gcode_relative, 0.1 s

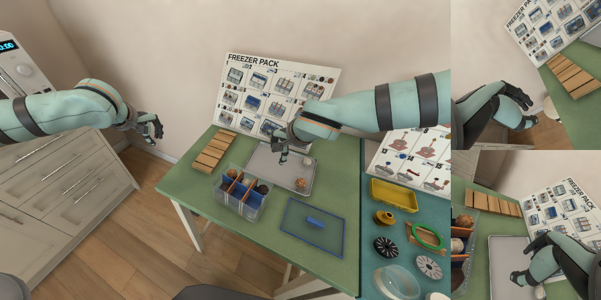R 510 -59 115, -8 -3 -100, 92 38 -9, 25, tips 12 13 104, 13 66 105, 5 36 62. L 482 303 152, 1 0 -100, -100 1 -1, 18, tips 12 -24 105, 20 -54 105, 6 -55 105. Base. Camera 149 18 499, 67 15 -72, 19 -98 -3

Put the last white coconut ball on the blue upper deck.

T1 G91 G1 X11.7 Y-17.8 Z-5.5 A0.0 B0.0 C0.0 S25.3
T2 G91 G1 X0.0 Y0.0 Z0.0 A0.0 B0.0 C0.0 S17.7
